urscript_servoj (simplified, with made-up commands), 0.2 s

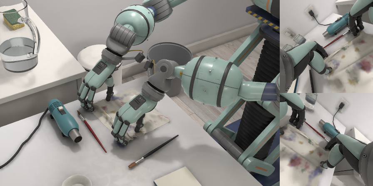R joints 57 25 -52 79 36 -71 32, 687 -138 15, -1 1 -100, 99 16 -1, 55, tips 15 15 124, 21 81 125, 4 88 125, -13 82 122. L joints 75 15 -84 74 41 -70 67, 677 20 15, 0 0 -100, -100 -2 0, 44, tips 15 -19 124, 21 -77 125, 4 -80 125, -12 -76 122. Torso joints 275. Camera 1090 647 786, -44 -63 -64, -84 54 5
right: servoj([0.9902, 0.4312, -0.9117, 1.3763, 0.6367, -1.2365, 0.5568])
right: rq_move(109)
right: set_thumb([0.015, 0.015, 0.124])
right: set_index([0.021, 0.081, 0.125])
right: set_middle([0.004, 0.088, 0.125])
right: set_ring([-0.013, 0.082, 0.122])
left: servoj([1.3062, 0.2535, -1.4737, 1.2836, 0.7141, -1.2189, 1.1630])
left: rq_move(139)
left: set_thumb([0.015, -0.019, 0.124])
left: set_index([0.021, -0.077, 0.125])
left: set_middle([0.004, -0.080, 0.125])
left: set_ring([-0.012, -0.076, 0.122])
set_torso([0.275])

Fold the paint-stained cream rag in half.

right: servoj([0.9901, 0.4301, -0.9121, 1.3713, 0.6389, -1.2363, 0.5546])
right: rq_move(133)
right: set_thumb([0.015, 0.021, 0.124])
right: set_index([0.021, 0.078, 0.125])
right: set_middle([0.004, 0.085, 0.125])
right: set_ring([-0.013, 0.079, 0.122])
left: servoj([1.3056, 0.2523, -1.4741, 1.2805, 0.7143, -1.2175, 1.1621])
left: rq_move(145)
left: set_thumb([0.016, -0.020, 0.124])
left: set_index([0.021, -0.075, 0.125])
left: set_middle([0.004, -0.077, 0.125])
left: set_ring([-0.012, -0.071, 0.122])
